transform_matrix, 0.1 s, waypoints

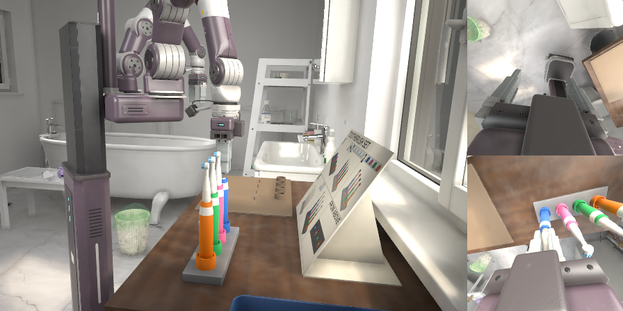R 70 -516 186, 0 1 -100, -69 -72 0, 15. L 424 281 318, 0 0 -100, 0 -100 0, 94. Base. Camera -372 -1203 370, 56 81 -19, 83 -56 3
right matrix: 0.720 -0.694 -0.003 0.070 -0.694 -0.720 0.009 -0.516 -0.009 -0.005 -1.000 0.186; gripper: 0.015
left matrix: 1.000 0.000 -0.002 0.424 0.000 -1.000 0.000 0.281 -0.002 0.000 -1.000 0.318; gripper: 0.094
base: 0.000 0.000 0.000

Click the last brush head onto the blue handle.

right matrix: 0.726 -0.687 -0.002 0.070 -0.687 -0.726 0.007 -0.514 -0.007 -0.004 -1.000 0.168; gripper: 0.000
left matrix: 1.000 0.000 -0.001 0.424 0.000 -1.000 0.000 0.282 -0.001 0.000 -1.000 0.318
